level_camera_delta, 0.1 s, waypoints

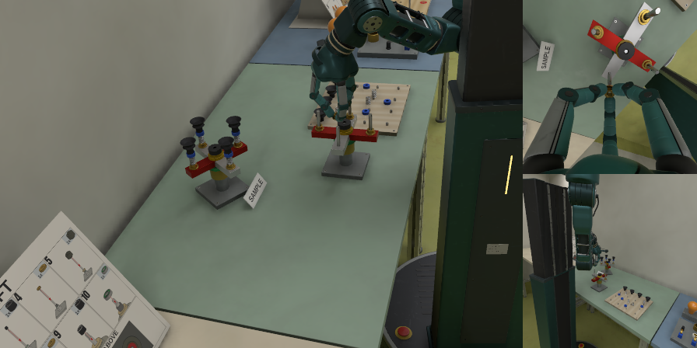R 86 684 1141, 0 100 0, 95 0 -32, 12, tips 0 -14 152, 11 7 152, -13 8 152. Base. Camera 877, -7 59 81, 99 12 0

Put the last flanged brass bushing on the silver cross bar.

R499522501499501500488t500503499i494497497m506496497 B500500500
